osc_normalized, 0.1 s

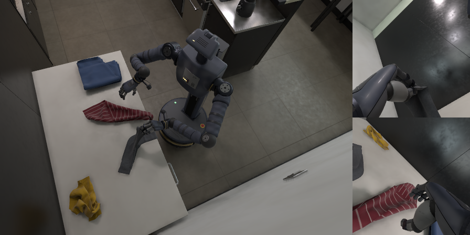R 452 -258 963, 16 -7 -99, 96 -24 17, 61, tips 15 9 124, 21 85 126, 4 85 125, -13 86 122, -28 88 109. L 563 -12 971, 87 -39 -30, -26 14 -96, 0, tips 17 -41 125, 22 -53 126, 8 -49 125, -13 -47 121, -27 -49 109. Base. Camera 875 380 2252, -38 -20 -90, -67 74 11

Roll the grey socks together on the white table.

[0.000, 0.000, 0.000, 0.000, 0.000, 0.000, -0.26, 0.000, 0.000, 0.000, 0.000, 0.000, 0.000, 0.000, 0.000, 0.000, 0.000, 0.000, 0.000, 0.000, 0.000, 0.000, 0.011, 0.015, 0.046, 0.000, 0.000, 0.000, 1.00, 0.000, 0.000, 0.000, 0.000, 0.000, 0.000, 0.000, 0.000, 0.000, 0.000, 0.000, 0.000, 0.000, 0.000, 0.000, 0.000, 0.000, 0.000]
